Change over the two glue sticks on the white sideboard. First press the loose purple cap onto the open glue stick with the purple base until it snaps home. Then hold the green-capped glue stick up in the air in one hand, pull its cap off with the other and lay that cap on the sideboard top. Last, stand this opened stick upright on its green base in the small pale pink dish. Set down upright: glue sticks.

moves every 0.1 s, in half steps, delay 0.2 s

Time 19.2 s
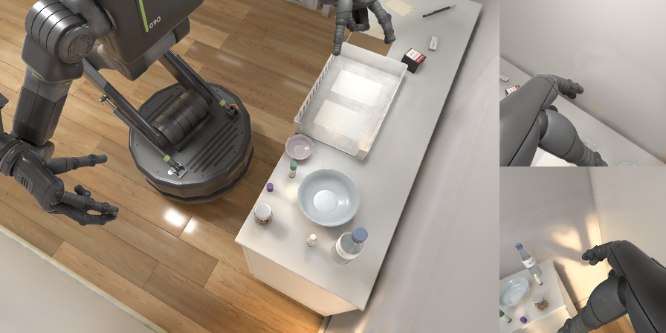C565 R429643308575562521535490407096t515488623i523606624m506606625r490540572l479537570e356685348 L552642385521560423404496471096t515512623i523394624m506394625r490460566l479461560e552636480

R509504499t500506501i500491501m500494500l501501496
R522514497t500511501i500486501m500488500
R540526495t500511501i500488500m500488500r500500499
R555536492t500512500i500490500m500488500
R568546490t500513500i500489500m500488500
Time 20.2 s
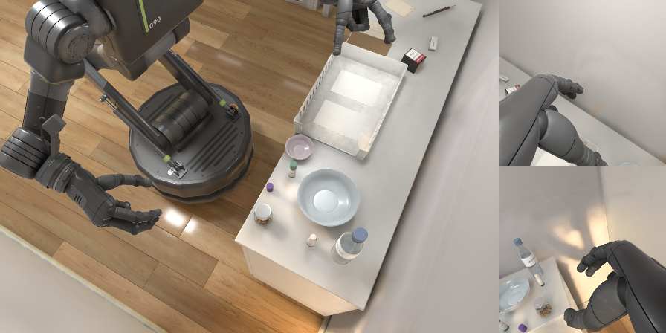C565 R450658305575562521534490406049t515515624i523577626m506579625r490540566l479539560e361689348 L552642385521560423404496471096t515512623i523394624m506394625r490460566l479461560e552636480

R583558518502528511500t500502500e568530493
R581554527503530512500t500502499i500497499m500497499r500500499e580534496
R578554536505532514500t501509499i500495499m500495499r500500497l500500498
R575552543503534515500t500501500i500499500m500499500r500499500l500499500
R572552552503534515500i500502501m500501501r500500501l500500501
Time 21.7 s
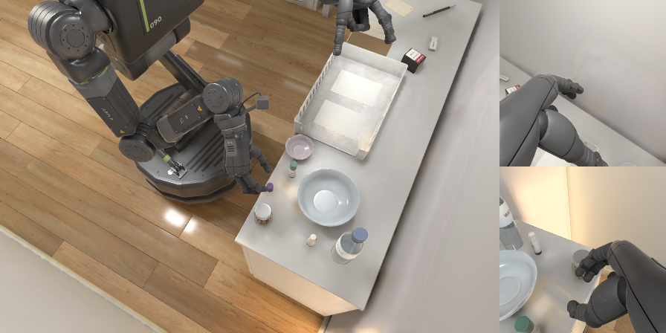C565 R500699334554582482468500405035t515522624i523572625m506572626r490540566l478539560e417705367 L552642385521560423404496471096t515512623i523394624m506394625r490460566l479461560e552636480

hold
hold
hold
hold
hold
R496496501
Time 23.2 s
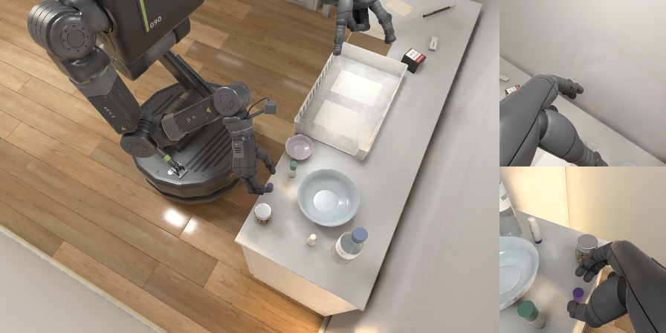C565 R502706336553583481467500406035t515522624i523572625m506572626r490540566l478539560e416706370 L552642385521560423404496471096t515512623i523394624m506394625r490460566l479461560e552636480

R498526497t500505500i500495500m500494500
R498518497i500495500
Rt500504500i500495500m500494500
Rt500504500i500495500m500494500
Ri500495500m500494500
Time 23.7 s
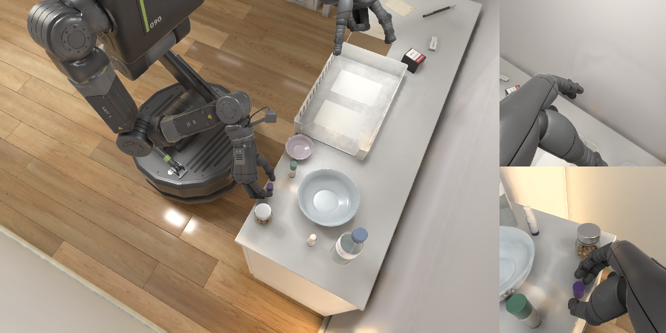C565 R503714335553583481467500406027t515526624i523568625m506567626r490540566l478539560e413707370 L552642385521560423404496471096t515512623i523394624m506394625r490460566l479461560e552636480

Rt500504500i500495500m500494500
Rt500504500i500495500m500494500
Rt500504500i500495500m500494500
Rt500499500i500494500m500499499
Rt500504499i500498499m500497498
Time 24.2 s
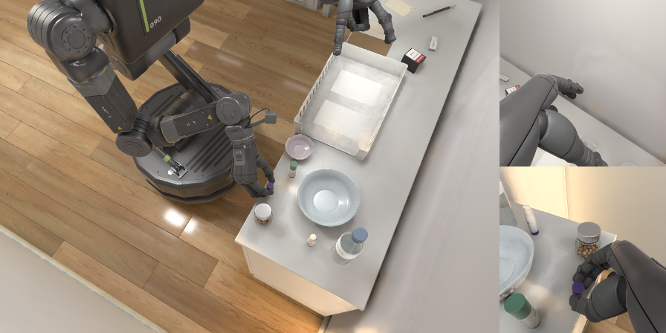C565 R502714335553583481467500406014t515530625i524560626m506559626r490540566l478539560e413707370 L552642385521560423404496471096t515512623i523394624m506394625r490460566l479461560e552636480

Rt500508498i499498499m500496498r500500497l501500498
Rm500497499
Rt500507498r500500497l501500497
Ri500498499r500500497 L497504495500502500500t500495501i501509501m500506500
Rt500505499l500501498 L495514489499506498500t500489501i501514501m500511500
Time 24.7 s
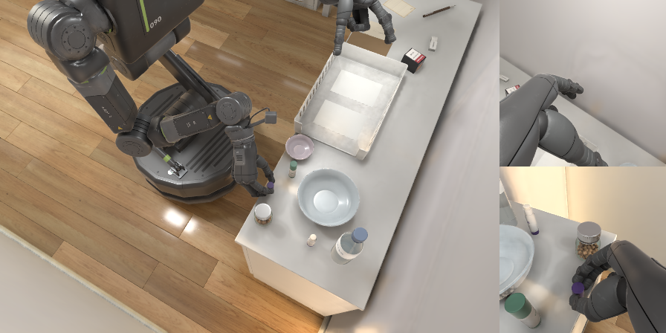C565 R503714335553583481467500406013t515531625i523559626m506558626r490540564l479539558e413707370 L552642385521560423404496471096t515512623i523394624m506394625r490460566l479461560e552636480

R499490498r500501498 L494528480499514498500t500489501i500514500m500512500
R499472498e512496489 L492540474497522499500t500488500i500511500m500512500
R500446500e524492486 L494546470497528499500t500488500i500512500m500512500
R498426501e536490485 L494544470497530499500t500488500i500513500m500512500
R503412493500494500500e544486479 L494540473496530498500t500487500i500512500m500512500
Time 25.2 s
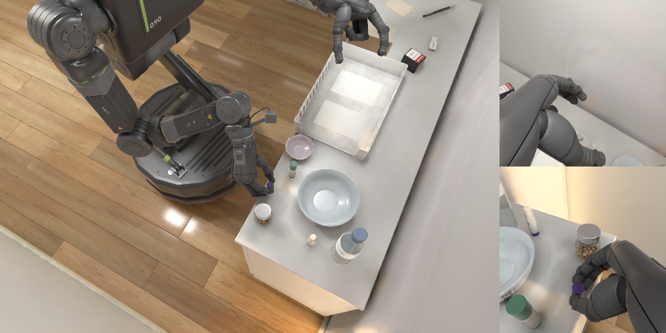C565 R503712335553583481467500406013t515530625i524559625m506558626r490541561l479540555e414706370 L551647381515559421402496479075t515500624i524411625m506407625r490460566l479461560e552639482

R511408478500486500500e548480464 L495540475496532498500t500489500i500505500m500512500
R523422460499476503500e541474450 L495538475496532498500t500490500i500505500m500505500
R534450443499468503500e524474443 L495538475497532499500t500498500m500505500
R540476434499464503500e502474428 L494538473497532499500t500497500
R538494435500462500500t501507498e487472417 L495536475496532501500
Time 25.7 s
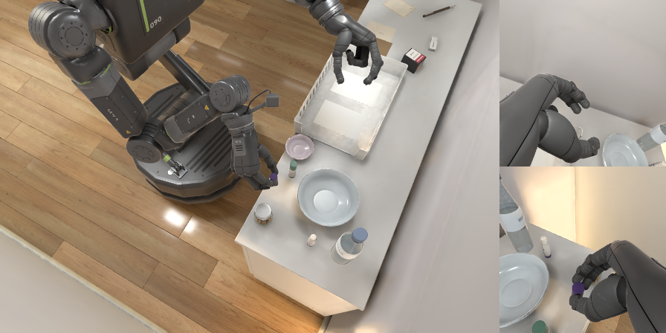C565 R505693331554583486475500403013t515530625i524559625m506558626r490541561l479540555e424702363 L550658374494557418400497506041t515482624i524425625m506425625r490460566l479461560e549644489

R538500435500462500500l500500499e483470422 L495536475494530499500t500491498i499505499m500505498r500500498l500499498
R536502436501460502500t501508498i499497499r500501499 L494540473496530498500t500499500i500501500m500501500r500500499l500499500
R541502436499460503500m500496499r500501498 L494542470496532498500i500499500
R543504432499460503500l500500499 L493546466497532499500r500500501l500500501
R544506429500466500500 L493548466497528499500
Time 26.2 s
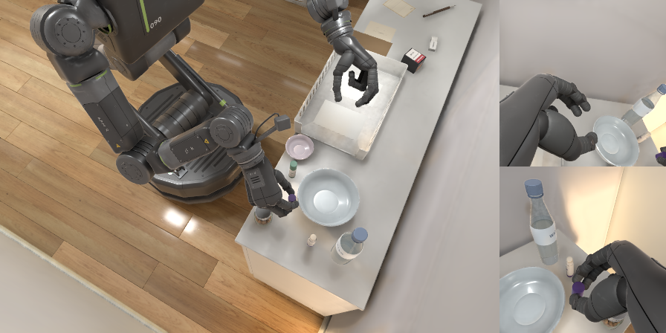C565 R516690315553585506511500401012t516531624i524559625m507558626r490541560l478540555e423694343 L548669367470554422406499535031t515476624i523430625m506429625r490460565l479460559e548647491

R540506431500472500500 L491548465497520499500
R532512447500480500500 L490542471497512499500
R521518466 L491534477e501514473
R510518483 L495520486e500508483
Rt500506498i500497499 L495506493e500504490
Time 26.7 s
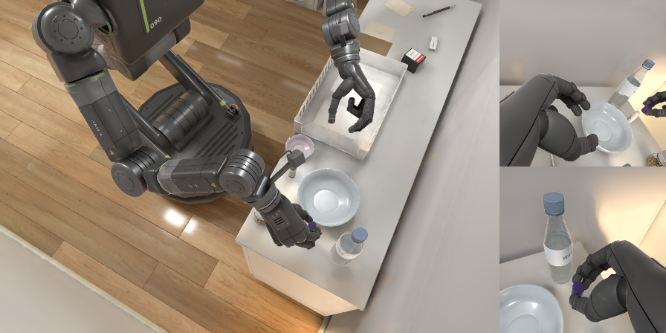C565 R526693300548586518535500406012t516531624i523559625m507558626r490542559l478540554e426687334 L546681359456553427415500552035t515478624i524428625m506428625r490460566l479461560e549651485

Rt500505499m499497498 L497500499500500500500e501502497
Rr500500501 Le501500497
Rl501500501
Ri500498500
hold
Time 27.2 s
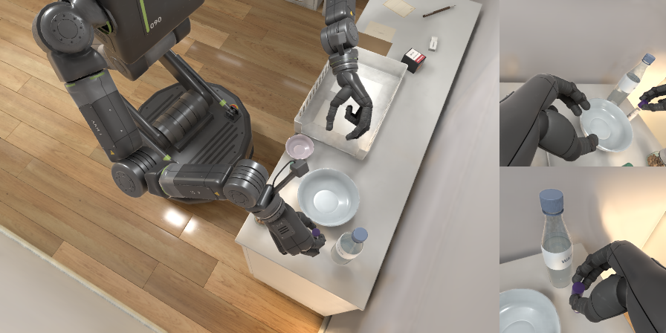C565 R527694298549585518535500406013t516531624i524559625m506558625r490542560l478540554e426687335 L545683357456553427415500552035t515478624i524428625m506428625r490460566l479461560e549651483

R498500501
L497496502
hold
hold
hold
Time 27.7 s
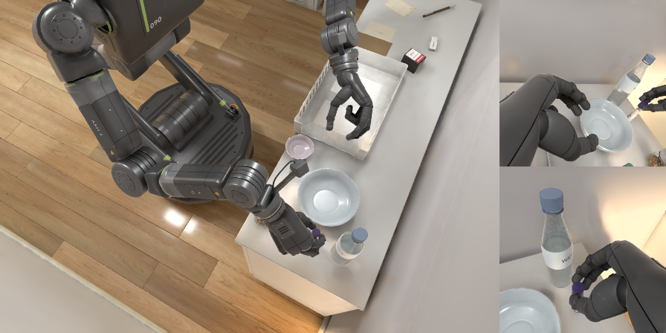C565 R527695298549585518535500406013t516531624i524559626m506558625r490542560l479540555e426687335 L545683358456553427415500552035t515478624i524428625m506428625r490460566l479461560e549651484

R496504498499500498500
R495510496499500496500
R495512496
R496508498
R497508499
R498510501
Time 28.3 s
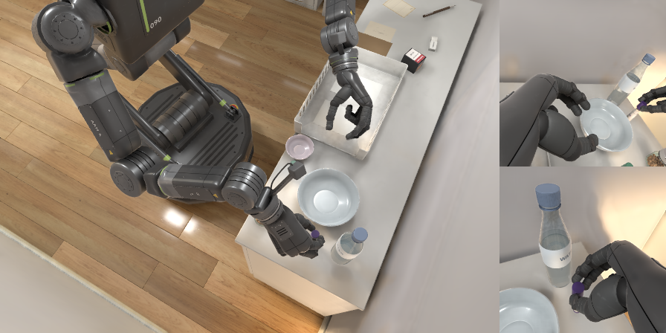C565 R527696298550585518535499406013t516531624i524559626m506558625r490542560l479540555e424688335 L545683358456553427415500552035t515478624i524428625m506428625r490460566l479461560e549651484

R498512501
R498514501i499497499m500498500
R497512499
R498512501500500500500
R498510501t500507498m500497499
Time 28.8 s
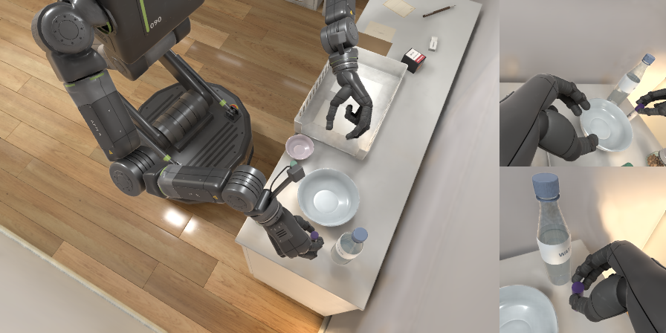C565 R527699298551584518535499406013t516531625i524559626m506558626r490542560l479540555e423689336 L545683358456553427415500552035t515478624i524428625m506428625r490460566l479461560e549651484

Rt500508498i499497499
Rt500506499
hold
hold
hold
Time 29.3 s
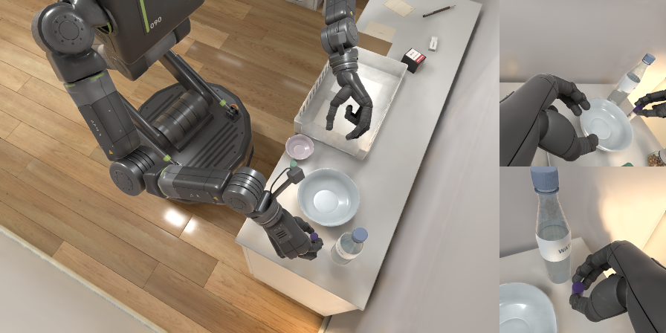C565 R527701298551584518535499406012t515531624i524559626m506558626r490542560l479540555e423689337 L545683358456553427415500552035t515478624i524428625m506428625r490460566l479461560e549651484

Rt500504499i500498499m500498499
R497496499t500501500i500499500m500499500
R498494501t500499500i500501500m500501500
R498492501t500499500i500501500m500501500
R498486501t500498500i500502500m500502500
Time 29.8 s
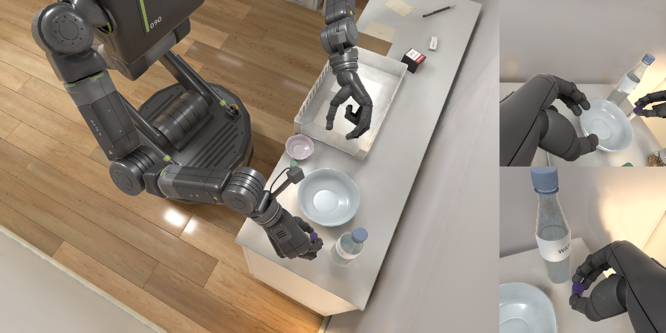C565 R527701298550584518535499406014t515530625i524559626m506559626r490542560l479540555e423689336 L545683358456553427415500552035t515478624i524428625m506428625r490460566l479461560e549651484

R498478501t500498500i500503500m500503500
R497470499t500495500i500507500m500507500r500500501l500500501
R498470501t500506500i500496500m500495499r500498506l500499505e507486485
R500474500497500507500t500508500
R501480502495500513500t500508499m500493499
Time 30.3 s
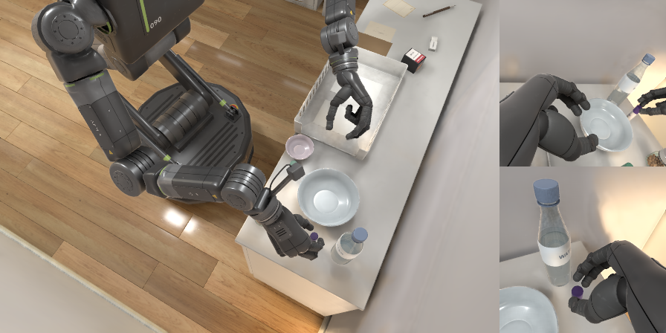C565 R527696298551584518535499406022t515527625i524564626m506563626r490541562l479540556e424688335 L545683358456553427415500552035t515478624i524428625m506428625r490460566l479461560e549651484

R503484501494498519500t500508499i500493499m500494499
R504488502494500519500i500494500m500495500
R504490502494500519500i500494500m500495500
R506494505492500520500t500504500m500497500
R505496504493500522500t500504500
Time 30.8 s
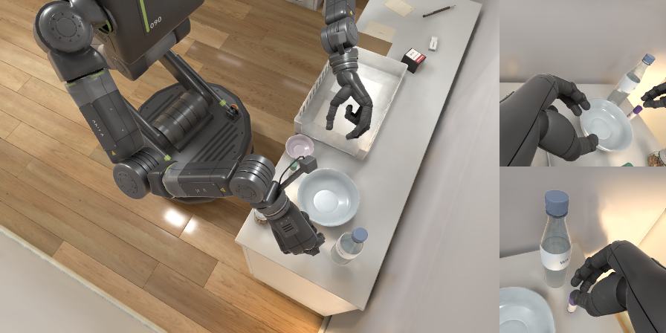C565 R527693298540591514535499406000t515539624i524553626m506553625r490540566l479539560e428684332 L545683358456553427415500552035t515478624i524428625m506428625r490460566l479461560e549651484

R507502503493500522500t500501500
R507506503494500519500t500505499i499497499m500497499r500500499l500500499
R504508502494500516500t501510496i498494497m500494497r500500497l500500497
R501510502496500512500t502515494i498492497m499492496l501500497
R498510501t501506498i499497499m499497499r500500497l501501497
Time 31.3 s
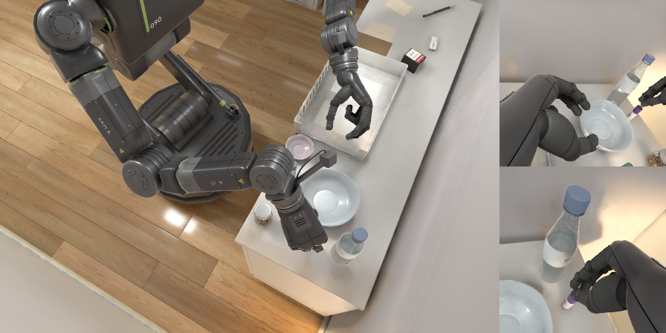C565 R528694298523597508535500406000t515541624i524550626m506550625r490540566l479539559e436679331 L545683358456553427415500552035t515478624i524428625m506428625r490460566l479461560e549651484

R498512501t500502499i499498499m500499499r500500497l501501498
R498512501i499498499r500500497l500500498
R499516498r500501498l500500498
R499522498l500500499
R498528501m500500501
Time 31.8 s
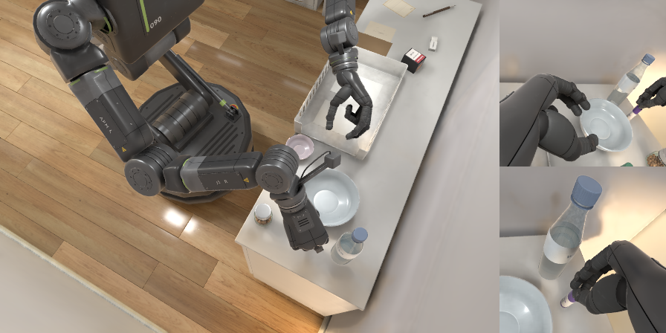C565 R528697298519598507535500406000t515541624i524550625m506548623r490540560l479540554e437678332 L545683358456553427415500552035t515478624i524428625m506428625r490460566l479461560e549651484

R498534501t501509497i499496498m500498500l500500501
R498538501t501515495i498493498m499495499r499501499l500501499
R497542499i498493497r499501498l500501498
R496542501
R496538501t501514495r500501498l500501498
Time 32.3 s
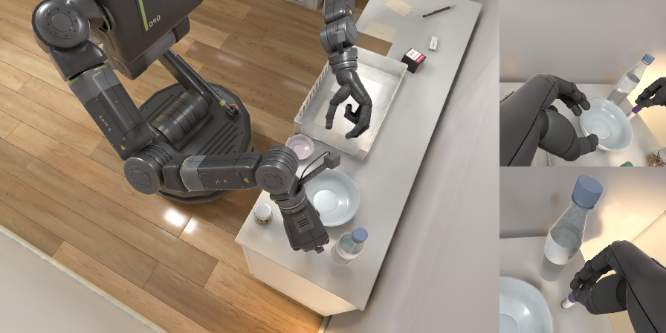C565 R529697298520598506535499406000t515542624i524549625m506547623r490541560l478541554e437678332 L545683358456552427415500552035t515478624i524428625m506428625r490460566l479461560e549651483

R494528502r500501498
R494516502
R496504501
R496490501
R496476501r500501499
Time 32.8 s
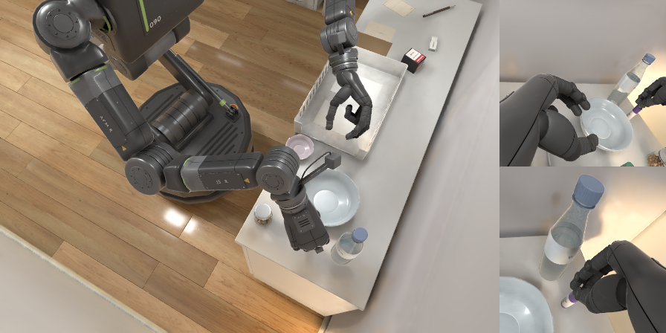C565 R529697298519598507535500406000t515543624i524549625m505547623r490542557l478542551e438678332 L545683358456553427415500552035t515478624i524428625m506428625r490460566l479461560e549651483

R496464501m500496498
R496470501m500495497
R497486502
hold
hold
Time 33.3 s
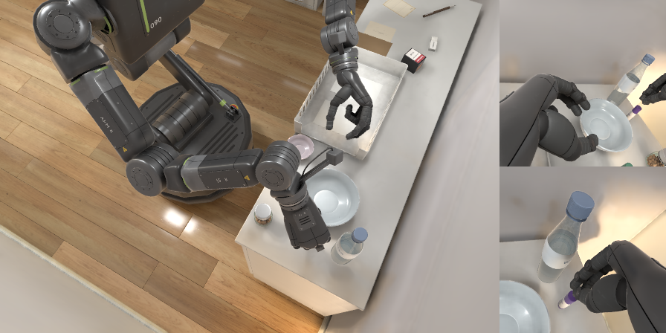C565 R528692298519598507535500406000t515543624i524549625m506548624r490543556l478542551e438676331 L545683358456553427415500552035t515478624i524428625m506428625r490460566l479461560e549651484

R492486513500502493500
R483476528503504486500t501507497i499498499m500500499r500499501l501499501
R471478549505508475500t500493500i500510501m500511501r500500503l501498503e462538512
R464490561506512469500t500482500i501519501m500524503r500497508l500499505e450552522
R461498568507514464500t500480501m500520502r500498506l500499504
R462500565507514464500t500484501i500514500m500513500r500499503
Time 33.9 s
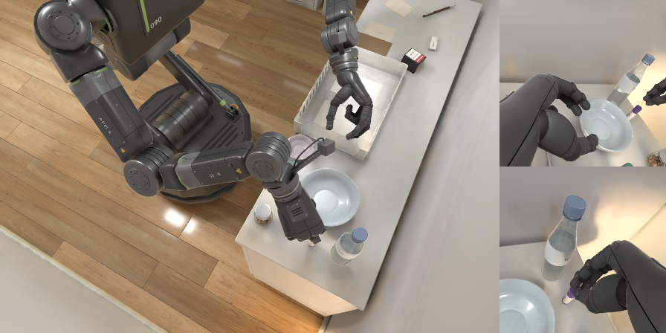C565 R525689305531595508531498405000t516541623i524554625m506554624r490542558l479540553e432683334 L545683358456553427415500552035t515478624i524428625m506428625r490460566l479461560e549651484

R465502563508512463500r500500502l500500502
R467504561508512463500r500500502l500500502
R467504559507512464500
R467504559507514464500r500500502e441544560
R469506560507514464500l501500501
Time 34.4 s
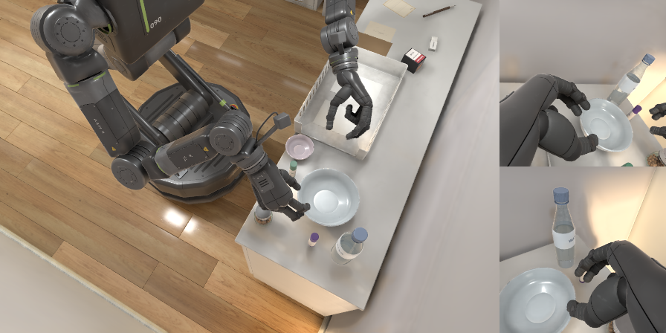C565 R518688321560580508519496402035t515522625i524572626m506572625r490540565l478540558e417698347 L545683358456553427415500552035t515478624i524428625m506428625r490460566l479461560e549651484

R468506563508512463500
R466510567508512463500e432532578
R467518569507514464500l500499501e425522564
R476540560506512469500e428514561
R487558545505508475500e439510563
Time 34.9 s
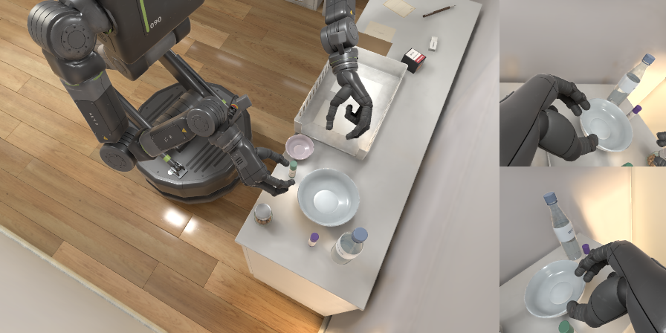C565 R511689336582557504506498400036t515521625i524572626m506572625r490540566l479540559e401706364 L545683358456553427415500552035t515478624i524428625m506428625r490460566l479461560e549651484

R496562527503504486500e462506550
R503550512e480502528
R503526501e494500509
Re498500501
R497500499
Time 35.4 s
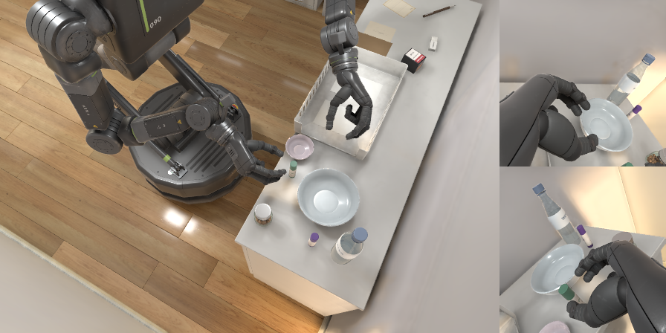C565 R509701344590544501501500400036t515521625i524572626m506572625r490540566l478539560e392708374 L545683358456553427415500552035t515478624i524428625m506428625r490460566l479461560e549651483

hold
hold
R510506500e508498483
R520516501e514498471
R528524498e520498476
R529528500t500503500i500496500m500497500e522500483
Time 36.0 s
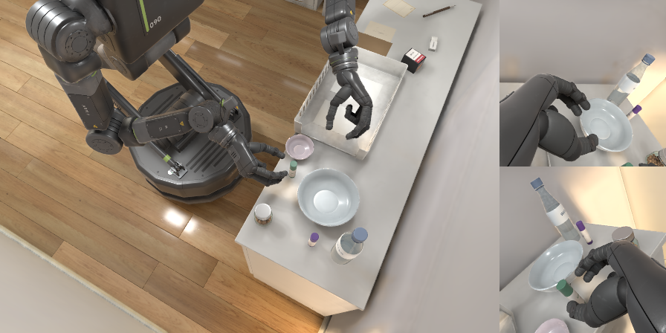C565 R511704344590544501501500400036t515521625i524572626m506572625r490540566l478539560e393707371 L545683358456553427415500552035t515478624i524428625m506428625r490460566l479461560e549651484

R524522500t500506500i500494500m500495500e521500488
R517514500i500494500m500495500e514500493
R507506500t500505500i500493500m500495500
Rt500505500i500494500m500495500
Ri500493500m500495500
